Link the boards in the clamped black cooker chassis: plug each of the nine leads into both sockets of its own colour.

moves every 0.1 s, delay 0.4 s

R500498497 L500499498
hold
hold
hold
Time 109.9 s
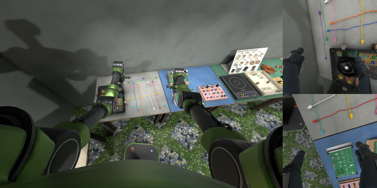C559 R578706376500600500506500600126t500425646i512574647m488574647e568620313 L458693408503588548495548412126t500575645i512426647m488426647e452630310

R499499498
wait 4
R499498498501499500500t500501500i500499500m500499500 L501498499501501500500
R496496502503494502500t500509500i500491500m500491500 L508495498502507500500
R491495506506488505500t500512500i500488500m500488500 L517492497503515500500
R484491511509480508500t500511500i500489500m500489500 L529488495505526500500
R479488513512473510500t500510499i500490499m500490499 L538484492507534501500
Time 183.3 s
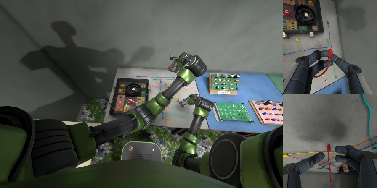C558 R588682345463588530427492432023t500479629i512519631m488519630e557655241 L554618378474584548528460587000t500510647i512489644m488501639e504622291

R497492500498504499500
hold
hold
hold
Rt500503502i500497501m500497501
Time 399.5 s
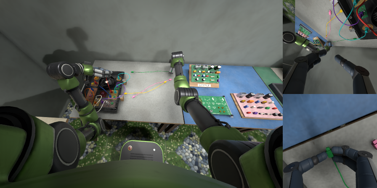C558 R573674421500600500465500406009t500486629i512511631m488512631e563616317 L451611358580552532447535577028t500521645i512483647m488469646e434647281

Rt500507497
hold
Rm500495498
hold
hold
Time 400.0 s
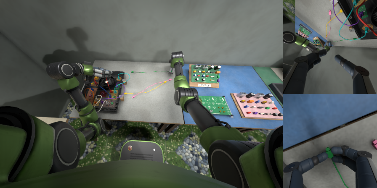C558 R573674420500600500465500406006t500487628i512511630m488511630e563616317 L451611358580552532447535577028t500521645i512483647m488469646e434647281

R500499498 L500498499
R500494498e500492501 L500493499e500493501
R500485498e500483501 L500484499e500485501
R501475499e500475501 L500475499e500476502
R501467498e500472501 L500468498e499472505
R501467498e500471502 L501467498e499471505
R500470499e500471502 L501470499e500472503
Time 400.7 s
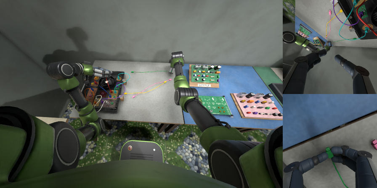C559 R573674420500600500465500406006t500488628i512511630m488511630e563616317 L451611358580552532447535577028t500521645i512483647m488469646e434647281

R500472499e500471502 L501473499e500473501
R500473499e500471502 L500474499e500474500
R500473499e500471502 L500474499e500474500
R500474498e500471502 L500474498e501474500
R500477499e500471502 L500478498e502475497
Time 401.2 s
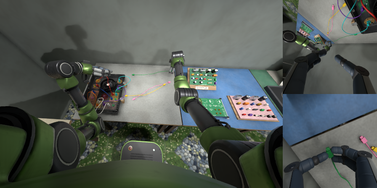C558 R573673420500600500465500406006t500488628i512511630m488511630e563615317 L451609358580552532447535577028t500521645i512483647m488469646e434645283

R500485499e500476502 L501485499e503481495
hold
R501497498
hold
hold
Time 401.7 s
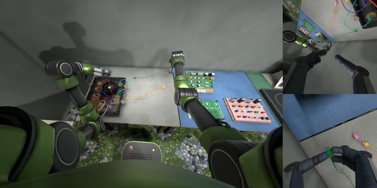C559 R573673420500600500465500406006t500488628i512511630m488511630e563616317 L451610357580552532447535577028t500521645i512483647m488469646e434647282

hold
R498497499 L500498498
R490488498501501500500
R479477498501502499500
R466463497503505497500
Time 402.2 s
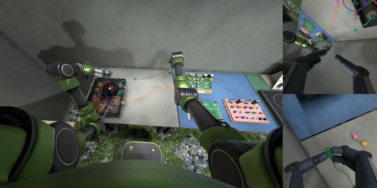C559 R573674420500600500465500406006t500488628i512511630m488511630e563616317 L451611358580552532447535577028t500521645i512483647m488469646e434647281

R455452497506508494500
R449445497509511491500
R446442496511514489500
R446441496512517487500
R446441497514518487500
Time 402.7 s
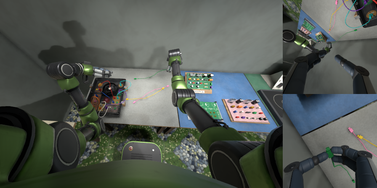C559 R566666420502600502462503407006t500488628i512511630m488511630e559617316 L451611357580552532447535577028t500521645i512483647m488469646e434647281

R446441497514519486500
R446442496515519486500
R449440493514519486500
R455441486514518486500 L503500499
R472444471513517487500 L515504500
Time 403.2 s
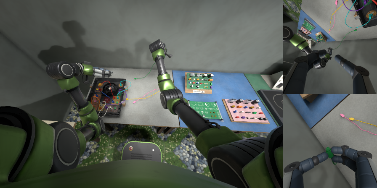C558 R546645419519597515447523418006t500488628i512511630m488511630e543617314 L451611358580552532447535577028t500521645i512483647m488469646e434647281

R492451456511515489500 L531509502
R515464444508511492500 L548513504500502503500
R533476438505507495500 L559517505500505506500
R544485435502504497500 L567519507500508510500
R547488435 L572521507499511513500
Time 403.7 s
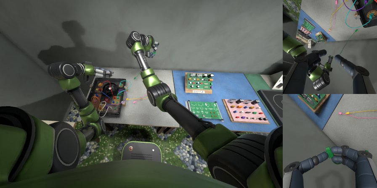C559 R526618413545585527435552445006t500488628i512511630m488511630e526608315 L453612358580551532447535577028t500521645i512483647m488469646e436647281

R548489435 L574522508499513515500
R548490435 L575522508499515517500
R548490435 L575523508499516518500
R547490437 L575525507499516519500
R543490442 L572531505499516520500
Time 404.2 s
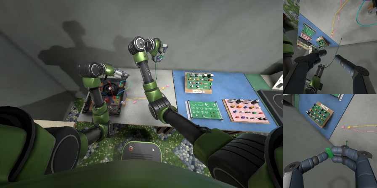C558 R539608389552581529434559454006t500488628i512511630m488511630e528624303 L479620361576561523451530582028t500521645i512483647m488469646e446649280

R539492448 L569537503499517520500
R530493459 L564544501499516519500
R522495470 L559549500500515518500
R513497483 L554554498500514516500
L551557497500512514500
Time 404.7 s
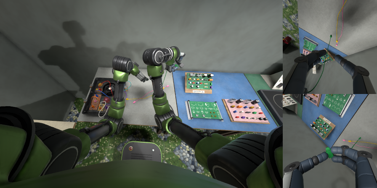C558 R557604363552581529434559454006t500488628i512511630m488511630e536637291 L509633365559580505464520591028t500521645i512483647m488469646e461645287

L545555497500509510500
L539549497500506507500
L530539497
L522529497
L512517498
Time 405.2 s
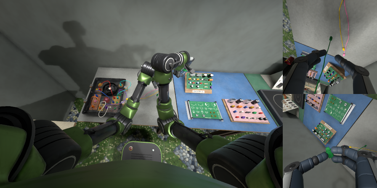C558 R565602354552581528434559454006t500488628i512511630m488511630e540641287 L533655365537592493480515597028t500521645i512483647m488469646e473642288

hold
hold
L500500499
hold
hold
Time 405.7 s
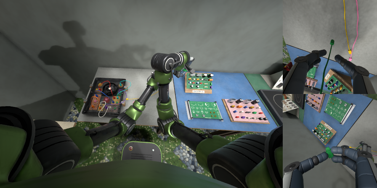C558 R565602354552581528434559453006t500488628i512511630m488511630e540641287 L544669364533594492484514598028t500521645i512483647m488469646e478641286

hold
R499499498
R500499498
hold
hold
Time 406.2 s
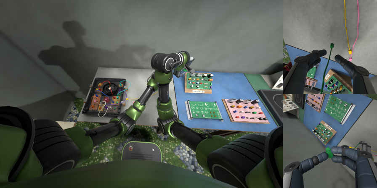C558 R565603354552581528434559453006t500488628i512511630m488511630e540641287 L544669364533594492483514598028t500521645i512483647m488469646e478641286

hold
hold
hold
B500504500
B500514500
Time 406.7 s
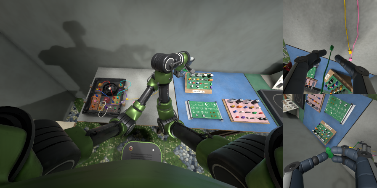C558 R565602354552581528434559453006t500488628i512511630m488511630e540641287 L544669364533594492483514598028t500521645i512483647m488469646e478641286

B500528500
B500541500
R491497499 B500551500
B500557500
B500560500
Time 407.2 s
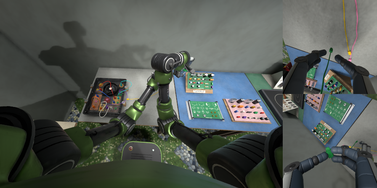C558 R564603354552581528434558453006t500488628i512511630m488511630e539641287 L543669364533594492483514598028t500521645i512483647m488469646e477641286

B501560500
L502499499 B501556500
B500548500
B500538500
B500526500
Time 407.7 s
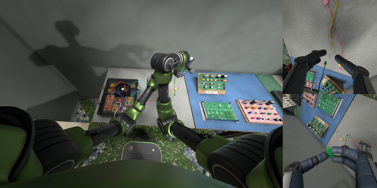C558 R565602353552581528434559453006t500488628i512511630m488511630e544641287 L544669364533594492483514598028t500521645i512483647m488469646e482641286

R505500498 B500513500
hold
hold
hold
hold
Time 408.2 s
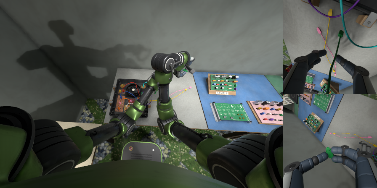C558 R565602353553580528434559453006t500488628i512511630m488511630e542641287 L545669364534594492483514598028t500521645i512483647m488469646e480641286

hold
hold
hold
hold
hold
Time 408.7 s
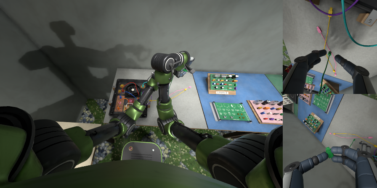C558 R565602353552581528434559453006t500488628i512511630m488511630e540641287 L544669364533594492483514598028t500521645i512483647m488469646e478641286

hold
hold
hold
hold
hold
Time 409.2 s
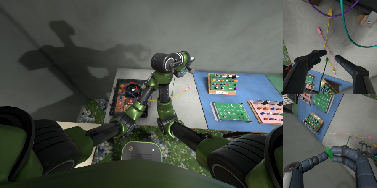C558 R565602353552581528434559453006t500488628i512511630m488511630e540641287 L544669364533594492483514598028t500521645i512483647m488469646e478641286

hold
hold
hold
hold
hold
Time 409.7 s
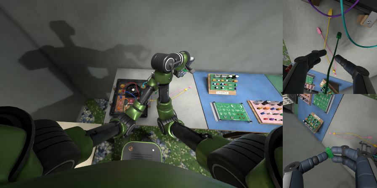C558 R565602353552581528434559453006t500488628i512511630m488511630e540641287 L544669364533594492483514598028t500521645i512483647m488469646e478641286

hold
hold
hold
hold
hold
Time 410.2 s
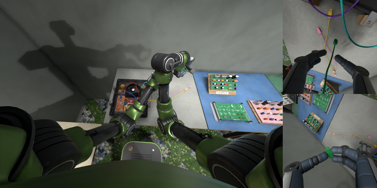C558 R565602353552581528434559453006t500488628i512511630m488511630e540641287 L544669364533594492483514598028t500521645i512483647m488469646e478641286

hold
hold
hold
hold
hold
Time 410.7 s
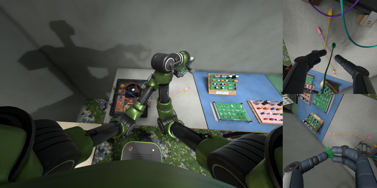C558 R565602353552581528434559453006t500488628i512511630m488511630e540641287 L544669364533594492483514598028t500521645i512483647m488469646e478641286

hold
hold
hold
hold
hold
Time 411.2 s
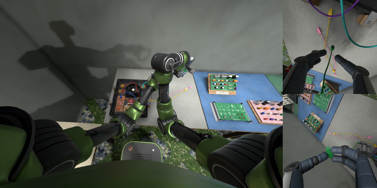C558 R565602353552581528434559453006t500488628i512511630m488511630e540641287 L544669364533594492483514598028t500521645i512483647m488469646e478641286

hold
hold
hold
hold
hold
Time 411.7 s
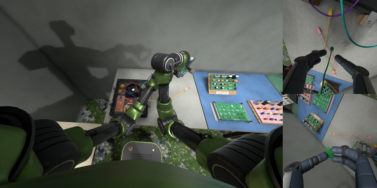C558 R565602353552581528434559453006t500488628i512511630m488511630e540641287 L544669364533594492483514598028t500521645i512483647m488469646e478641286

hold
hold
hold
hold
hold
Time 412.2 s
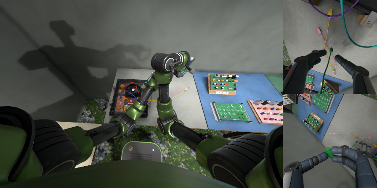C558 R565602353552581528434559453006t500488628i512511630m488511630e540641287 L544669364533594492483514598028t500521645i512483647m488469646e478641286

hold
hold
R505508497 L503500498
R514518494501500501500 L506502498
R528525490502500502500 L511504497
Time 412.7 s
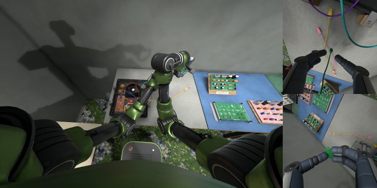C558 R565602353552581528434559453006t500488628i512511630m488511630e540641287 L544669364533594492483514598028t500521645i512483647m488469646e478641286

R541526488503500502500 L514505496
R548521486503500503500 L515505495
R549515487503500503500 L514505495
R541509489 L511504497
R530506491502500501500 L507503498
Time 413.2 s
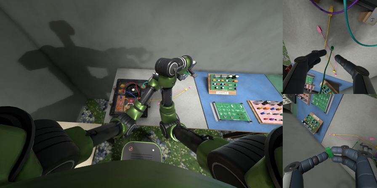C558 R571608352551581529433559454006t500488628i512511630m488511630e544644282 L547670363533594492483514598028t500521645i512483647m488469646e479641286

R517503495 L503501498
L501500498
R502499498
hold
hold
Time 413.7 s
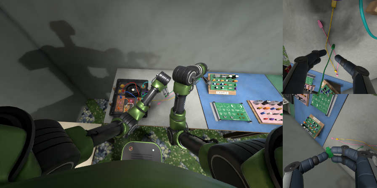C558 R588614348548582532431558456005t500488628i512511630m488510630e554649273 L551672362533594492483514598028t500521645i512483647m488469646e481640286

hold
hold
hold
R498499499 L498499499
hold
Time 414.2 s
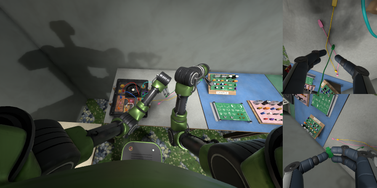C558 R590614347548581532431558456005t500488628i512511630m488510630e555649272 L552672362533594492483514598028t500521645i512483647m488469646e481640286

R498499500
hold
hold
hold
L503513501501496500500
L507528503502492499500
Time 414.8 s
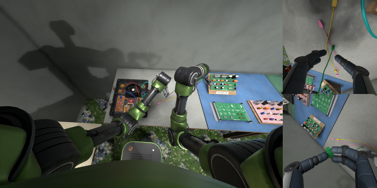C558 R589614348548581532431558456005t500488628i512511630m488510630e555649272 L551672362533594492483514598028t500521645i512483647m488469646e481640286

L512543505503489499500
L516548506504488499500
L520541504503490499500
L520528501
L514514499501498500500
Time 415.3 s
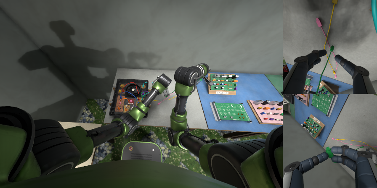C558 R589614348548581532431558456005t500488628i512511630m488510630e555649272 L553678363534594495478513597028t500521645i512483647m488469646e482640286

L507505499
hold
hold
hold
Lt500492500i500509499m500509500
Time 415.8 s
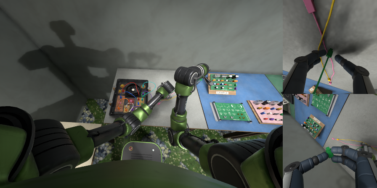C558 R589614348548581532431558456005t500488628i512511630m488510630e555649272 L560692365534594501468510594028t500521645i512483647m488469646e485638286

Lt500481497i500522490m500517499
Li500522489m500522494
Lt500483496i500520489m500522493
Lt500475490i500521488m500521492
Lm500516494
Lt500477490
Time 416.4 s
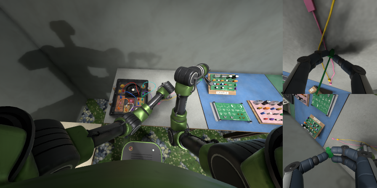C558 R589614348548581532431558456005t500488628i512511630m488510630e555649272 L561692365534594501468510594011t500513645i512491645m488479646e486638286

Lt500480491i500525486
hold
hold
hold
R501514496 L493487503
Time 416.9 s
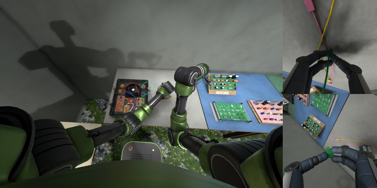C558 R589614348548581532431558456005t500488628i512511630m488510630e555649272 L561692365534594501469510594000t500509646i512488645m488501639e486638286

R504532493499500500500 L486473508501501502500
R508554490495496503500 L480454513504503508500
R510569489491491507500 L478440515508507514500
R510579490490485516500 L479430514512510521500
R508584492492481524500 L482426513515512527500
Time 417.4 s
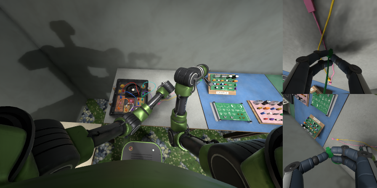C558 R590617347549581532431558456005t500488628i512511630m488510630e555650271 L560690365534594501468510594000t500509646i512489645m488501639e486638286

R502584496496480532500 L487423510516513530500
R496583500500481538500 L491422508517514531500
R490581504504485542500 L495421504516514531500
R486578508505490544500 L499423501515513529500
R487573509503496540500 L503427497512510523500
